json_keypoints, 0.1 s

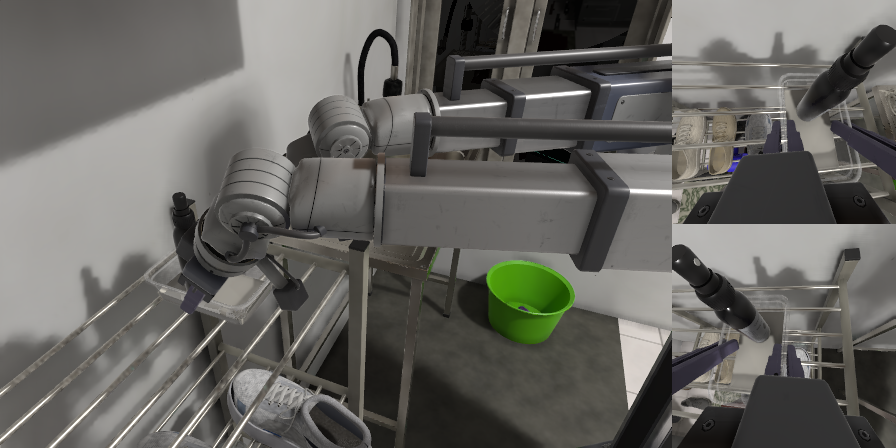R 725 -209 1011, 56 -21 -81, -57 -80 -18, 7. L 781 -137 1011, 38 -45 -81, -56 -81 18, 8. Camera 690 312 1387, -16 -83 -54, -98 20 -1
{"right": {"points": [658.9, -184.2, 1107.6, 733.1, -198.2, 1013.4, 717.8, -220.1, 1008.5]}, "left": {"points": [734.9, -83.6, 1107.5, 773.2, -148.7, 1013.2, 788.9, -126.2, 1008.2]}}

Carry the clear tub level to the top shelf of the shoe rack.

{"right": {"points": [660.1, -184.1, 1085.0, 734.0, -198.8, 990.7, 719.8, -219.1, 986.1]}, "left": {"points": [735.0, -84.8, 1084.8, 773.2, -150.0, 990.5, 788.9, -127.7, 985.5]}}
